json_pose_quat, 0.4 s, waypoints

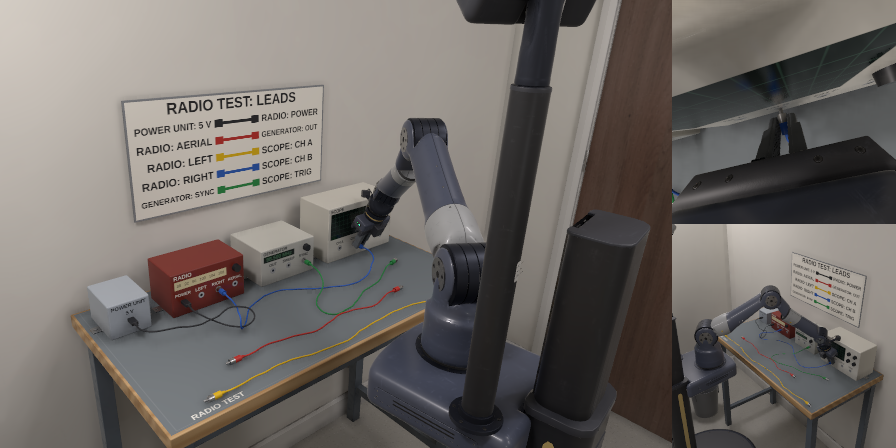R 606 -382 51, 45 -6 -89, -13 -99 0, 13. Base. Camera -333 875 744, 59 -72 -37, -76 -65 4
{"arm": {"position": [0.606, -0.382, 0.051], "rotation": [0.018, 0.970, -0.064, 0.236], "gripper": 0.013}, "base": [0.000, 0.000, 0.000]}

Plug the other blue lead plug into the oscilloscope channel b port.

{"arm": {"position": [0.623, -0.385, 0.052], "rotation": [0.020, 0.967, -0.063, 0.245], "gripper": 0.007}, "base": [0.000, 0.000, -0.001]}
